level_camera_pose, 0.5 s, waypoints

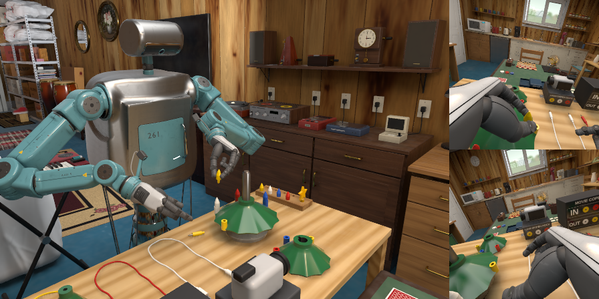R -117 413 797, 75 57 33, 40 0 -91, 44, tips 15 6 125, 15 87 126, 6 44 74. L -22 346 892, -32 64 -70, -91 0 41, 2, tips 15 -35 124, 16 -60 125, 7 -45 62. Base. Camera 1345, 0 29 96, 100 2 0
R471603449575557533540500409044t500500500i500500500m500500500 L494586473468564430409500541002t500500500i500500500m500500500 B500500500

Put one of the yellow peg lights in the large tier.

R471603449575557533540500409043m500500501 L497597457496564423400500505000t501489497i502510497m500500501
